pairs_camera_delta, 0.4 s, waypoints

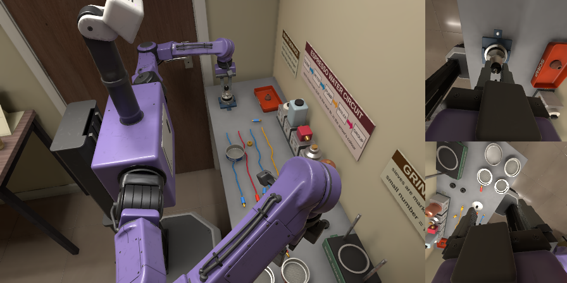R 164 208 562, 9 68 73, -69 57 -45, 94. L 68 -268 1318, 9 68 73, 99 -10 -4, 24. Base. Camera 888, -9 -68 -73

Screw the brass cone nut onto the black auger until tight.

R: position x=+1 y=+0 z=+0 | L: position x=+0 y=+0 z=+0 rotation rx=-0.1 ry=+0.0 rz=+0.0 grip=+10
